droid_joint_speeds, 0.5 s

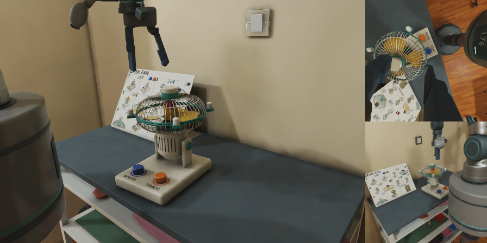R joints -3 13 130 1 38 -64, 415 23 359, -2 1 -100, -91 41 3, 70. Torso joints 411. Base. Camera 72 -680 464, 54 78 -33, 81 -58 -4

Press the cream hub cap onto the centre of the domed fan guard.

[-0.01, -0.11, 0.16, -0.04, -0.08, 0.05, 0.22, 0.000, 0.000, 0.000, 0.000]
